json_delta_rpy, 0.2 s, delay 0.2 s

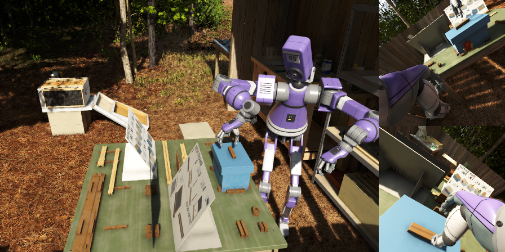R 516 -355 222, 1 0 -100, 27 -96 0, 60, tips 15 10 124, 24 85 126, 6 85 125, -10 40 65. L 605 118 178, 0 0 -100, -45 89 0, 32, tips 15 -23 124, 24 -70 126, 6 -70 126, -10 -40 66. Base. Camera 1895 -265 988, -88 -19 -44, -22 98 1

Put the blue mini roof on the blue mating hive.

{"right": {"position": {"x": -5.2, "y": -40.5, "z": 13.7}, "grip": 0.73}}
